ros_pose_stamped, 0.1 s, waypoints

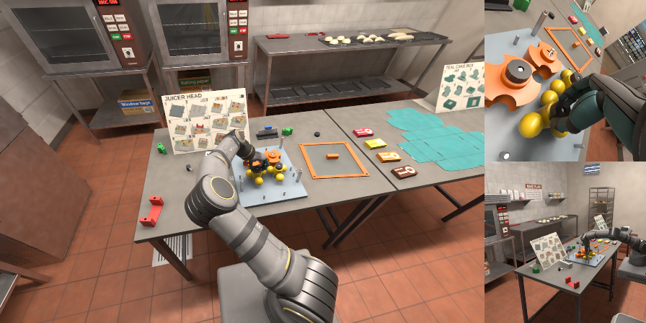R 532 -30 94, 1 1 -100, 2 -100 -1, 31, tips 11 17 104, 18 60 106, 3 59 106. Base. Head -12 47. Camera 18 144 712, 67 -14 -73, -20 -98 0
pose: {position: {x: 0.5318, y: -0.0304, z: 0.0945}, orientation: {x: -1.000, y: -0.008, z: -0.004, w: 0.007}}
gripper: {position: 0.0306}
thumb: {thumb_x: 0.0106, thumb_y: 0.0165, thumb_z: 0.1042}
index: {index_x: 0.0178, index_y: 0.0601, index_z: 0.1056}
middle: {middle_x: 0.0027, middle_y: 0.0594, middle_z: 0.1055}
base: {forward: 0.0000, left: 0.0000, turn_left: 0.000}
head: {pan: -0.202, tilt: 0.819}

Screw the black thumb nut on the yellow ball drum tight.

pose: {position: {x: 0.5289, y: -0.0281, z: 0.0935}, orientation: {x: -0.906, y: -0.424, z: 0.002, w: 0.001}}
gripper: {position: 0.0341}
thumb: {thumb_x: 0.0105, thumb_y: 0.0153, thumb_z: 0.1041}
index: {index_x: 0.0178, index_y: 0.0614, index_z: 0.1055}
middle: {middle_x: 0.0032, middle_y: 0.0623, middle_z: 0.1056}
base: {forward: 0.0000, left: 0.0001, turn_left: 0.000}
